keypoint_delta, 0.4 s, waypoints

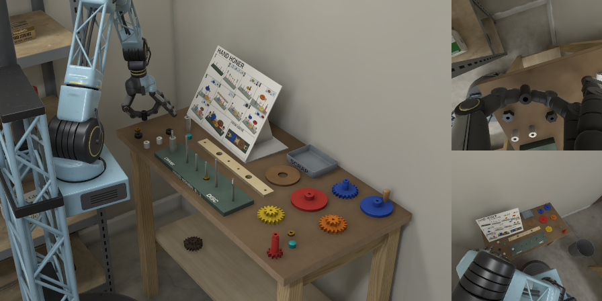R -317 1279 2310, 6 100 2, 96 -6 27, 15, tips 0 -23 157, 30 110 168, 0 16 160, -30 108 170. Base. Camera 1321, 0 53 85, 100 0 0

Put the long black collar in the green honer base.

R535439439516500502486501496t500506497i500491506m500489495r500493504 B500500500
